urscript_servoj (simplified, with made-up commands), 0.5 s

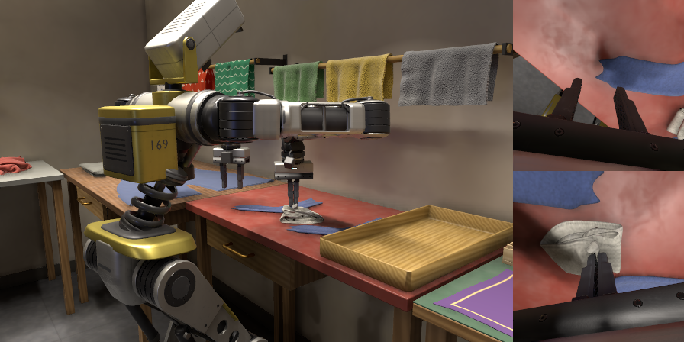R joints 88 40 -100 120 -97 81 36, 360 -124 815, 0 0 -100, -69 73 0, 2. L joints 84 39 -90 125 -96 90 -72, 333 108 842, 0 0 -100, 38 -92 0, 45. Torso joints 326. Base. Camera -580 -852 1130, 72 67 -18, 68 -73 -2
right: servoj([1.5419, 0.7030, -1.7385, 2.0859, -1.6844, 1.4221, 0.6346])
right: rq_move(250)
left: servoj([1.4691, 0.6820, -1.5706, 2.1822, -1.6750, 1.5635, -1.2481])
left: rq_move(150)
set_torso([0.326])
set_base([0.000, 0.000, 0.0000])

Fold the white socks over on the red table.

right: servoj([1.5239, 0.6765, -1.7483, 2.1078, -1.7112, 1.4151, 0.6864])
right: rq_move(224)
set_base([0.000, 0.000, -0.0003])
